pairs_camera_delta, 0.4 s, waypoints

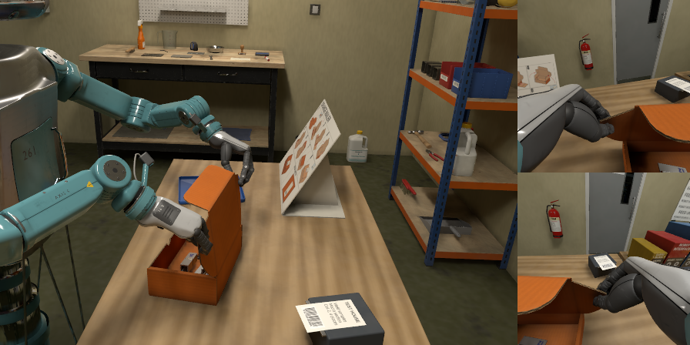R -113 136 923, 29 59 76, 85 21 -49, 1, tips 14 37 125, 21 50 126, 4 55 126. L -52 21 1213, 8 97 -21, -98 5 -17, 1, tips 14 -37 124, 21 -51 125, 4 -54 126. Base. Camera 657, 4 -93 -38

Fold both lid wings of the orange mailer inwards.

R: position x=-18 y=-8 z=+19 rotation rx=-0.3 ry=+21.6 rz=+8.6 grip=-1 thumb thumb_x=+4 thumb_y=+29 thumb_z=-14 index index_x=-3 index_y=-20 index_z=-9 middle middle_x=+2 middle_y=-14 middle_z=-8 | L: position x=-24 y=+4 z=-12 rotation rx=+0.0 ry=-21.7 rz=-8.9 grip=-1 thumb thumb_x=+5 thumb_y=-28 thumb_z=-12 index index_x=-1 index_y=+16 index_z=-9 middle middle_x=+1 middle_y=+12 middle_z=-7 | base forward=+0 left=+0 turn_left=+0.0
